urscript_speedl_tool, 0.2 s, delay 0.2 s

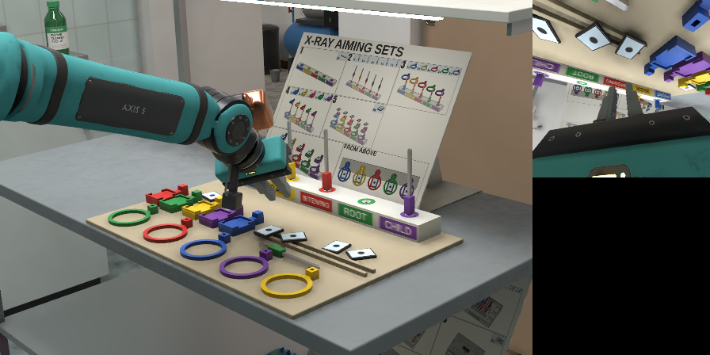R -2 467 1377, 38 70 61, -93 27 26, 17. Camera 545, -1 31 95, 100 4 0

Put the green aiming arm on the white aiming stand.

speedl(in_tool([0.091, -0.015, -0.042, -0.58, 0.02, -0.44]), a=5)
rq_move(216)
